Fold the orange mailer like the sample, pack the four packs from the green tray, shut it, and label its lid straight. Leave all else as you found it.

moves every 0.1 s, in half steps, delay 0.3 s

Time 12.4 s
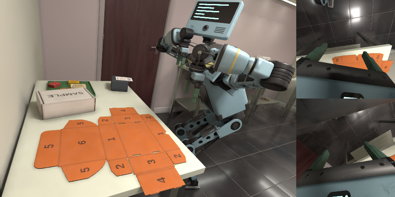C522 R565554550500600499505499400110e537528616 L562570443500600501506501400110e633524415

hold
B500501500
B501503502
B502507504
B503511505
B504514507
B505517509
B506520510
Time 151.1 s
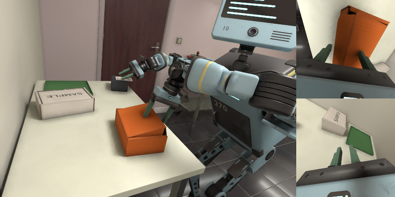C522 R470573501420541457441440554024e562551586 L520588406470595490410468470084e586527353

R547514581530478512500e592540524 L498520498
R547516579528478512500e587536515 Le497502504
R546514577528478514500e580530508
R539514566530478514500e565522504
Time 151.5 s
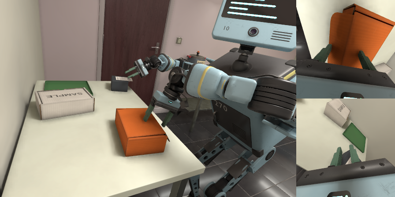C522 R479575519422542453441425530024e581560594 L521591407468594490411467470084e585529352

R531516552528478512500
R521522540521484509500
R514528528513490504500
R506520515506496501500
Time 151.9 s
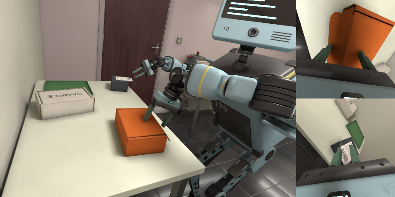C522 R489578536425545451447415503024e599567596 L521592407468594490411466470084e586528353

R501510504
hold
hold
hold
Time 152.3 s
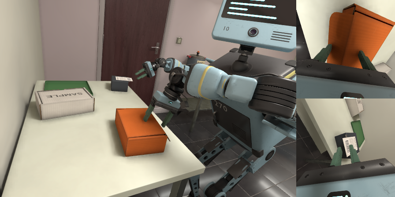C522 R493582543427547450451413490024e605569595 L521592407468594489411466470084e586528353

hold
hold
R494502499
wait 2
R498502500
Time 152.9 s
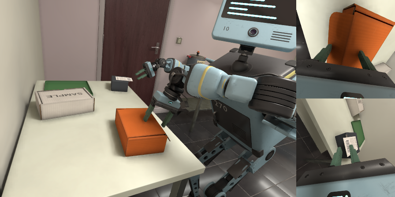C522 R493583543427547450451413490024e605569595 L521592407468594489411466470084e586528353

hold
L500516498
L504506501498500502500
L510498503495500511508
L517490504492500519500
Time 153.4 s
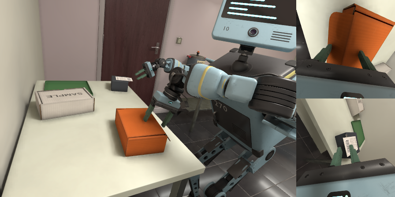C522 R493583543427547450451413490024e605569596 L521592407468594489411466470084e586528353

L517484504489500528513
L517488506488500534500
L515490506488500534506e507478505
L515492506488500534500e502480512
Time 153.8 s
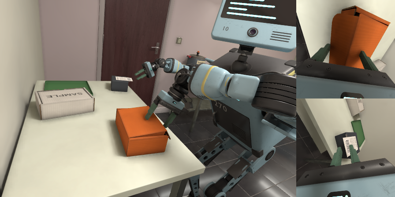C522 R492583543427547450451413490024e605569596 L523590407457589485416454472099e587526352

L515490508488500534504
L517494508490500532500
L515496506492500529500
L508498503494500517500
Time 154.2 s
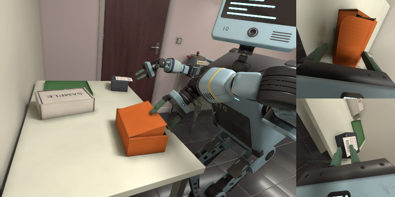C522 R492583543427547450451413490024e605569596 L527588408436573478431432477110e588521353

hold
hold
L500500500500500500500
hold
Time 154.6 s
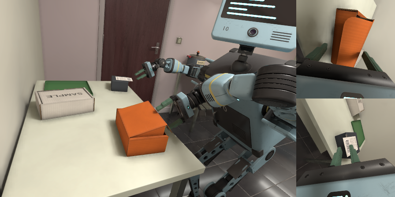C522 R492583543427547450451413490024e605569596 L529587409424560474443420481110e587521355

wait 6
L475490491497500508500
L452478484494498517500
L462470489e503488506
L488466498e510478501
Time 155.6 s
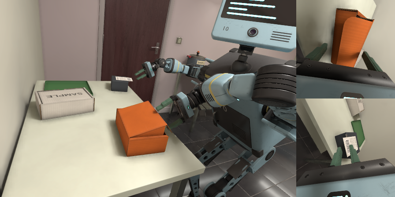C522 R492583543427547450451413490024e605569596 L529587409424559474444419481110e587521356

L498458500e516476496
L498454498
L496450499e515488488
L494448497e512500482
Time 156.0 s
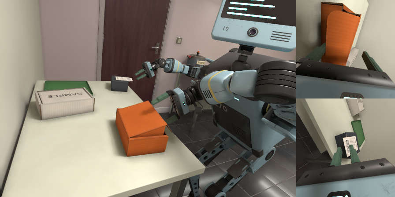C522 R492583543427547450451413490024e605569596 L522580407420553472450415483110e587519356

L489452495e510500485
L489460495e507502489
L494478497e503502494
L498494498e500502498
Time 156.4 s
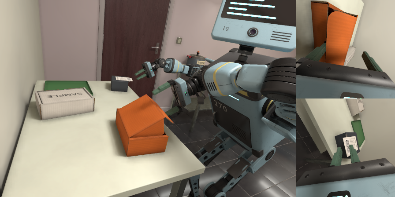C522 R492583543427547450451413490024e605569596 L521569407420554472449416482110e591517354

hold
hold
hold
L513500504504500487500
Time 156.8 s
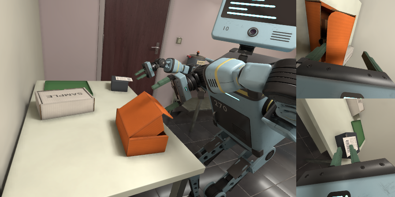C522 R492583543427547450451413490024e605569596 L520565406420553472450415483110e591517352

L523500509509500475494
L519500508512500468500
L508504503512500466486
L500504500512500466500
L496502499512500466492
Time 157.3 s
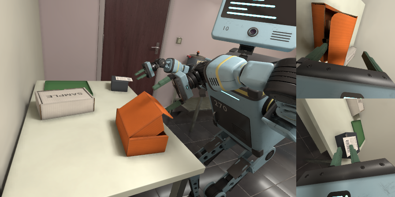C522 R492583543427547450451413490024e605569596 L522565407426561474442421480110e592516352

L492500497512500466500
L489500495514500466494e489504511
L485504496514500466500e484512514
L483508494512500466496e478516519
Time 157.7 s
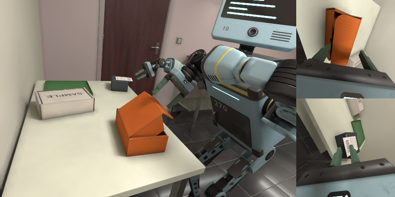C522 R492583543427547450451413490024e605569596 L523565407444580480424441474088e592517351

L483516494512500466500
L485518494512500466500
L491518495510500470500
L496514499507500479500
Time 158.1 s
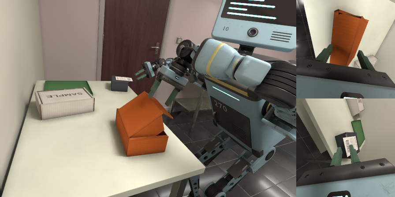C522 R492583543427547450451413490024e605569596 L520566406467594489411465469078e588520354

L498508500505500489500
L500502500502500498497
L500500498500500500497
hold
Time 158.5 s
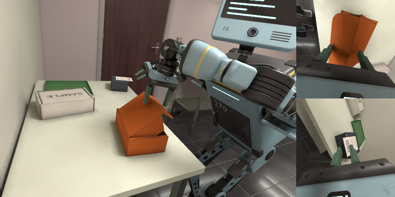C522 R492583543427547450451413490024e605569596 L518570406489599496406488467078e583525359

hold
hold
hold
hold
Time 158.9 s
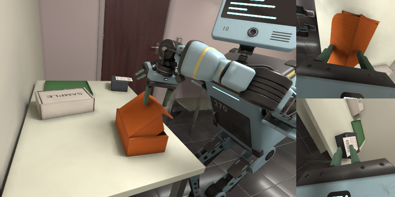C522 R492583543427547450451413490024e605569596 L517570406490599497406490467075e583525359

L494510499501500496497
L487522496503498492489
L487524496500498498500
L489520495495500511491
L492516497491500523500
L492512497488500530491e517488478
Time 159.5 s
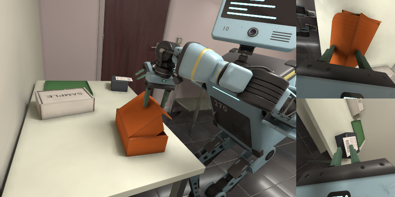C522 R492583543427547450451413490024e605569596 L516572405493600498406493467064e581527361

L489508495488500534500e519484477
L489508495488500534490e517488480
L492508497488500534492e518488482
L494510499488500534496e512492486
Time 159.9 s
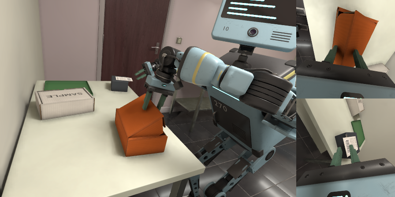C522 R492583543427547450451413490024e605569596 L514576404479597492408477468047e583527357

L498512500488500534496
L502518500488500532500
L506520501489500528500
L506520503491500525500
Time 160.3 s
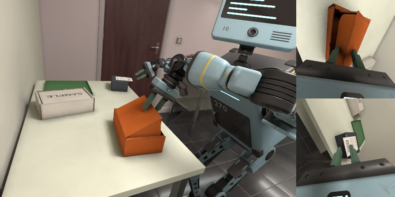C522 R492583543427547450451413490024e605569596 L512577404454587484418451471038e587524353

L504520503493500521500
L504520503492500519500
L504516501494500515500
L502512502495500511500
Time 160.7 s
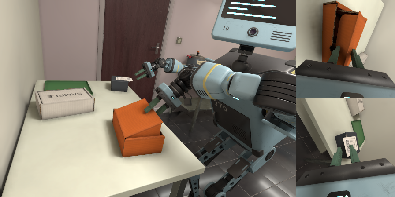C522 R492583543427547450451413490024e605569596 L513582404436573477431432475035e587525352

L500508500
L500504500
hold
hold
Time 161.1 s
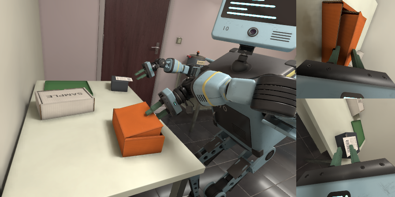C522 R492583543427547450451413490024e605569596 L514585404428564474440423479036e586527352

L497502496506502483500e506492497
L496502497512502468504
L496500497513502464500
L502500500511502464507
L508498501512500466500
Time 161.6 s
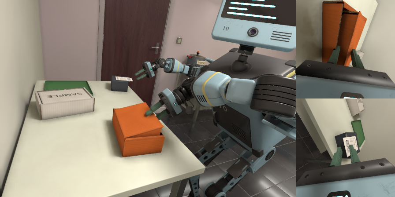C522 R492583543427547450451413490024e605569596 L514585404430567475436426478035e586527352

L513500504512500466520
L517502506512500466500
L521508509512500466521e493502509
L521514509507500479500e497502504
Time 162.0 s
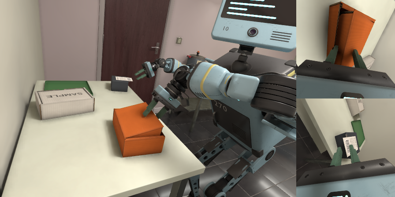C522 R492583543427547450451413490024e605569596 L514585404451585483419448472046e587527352

L519522508
L515532504
L506540501
L502542500
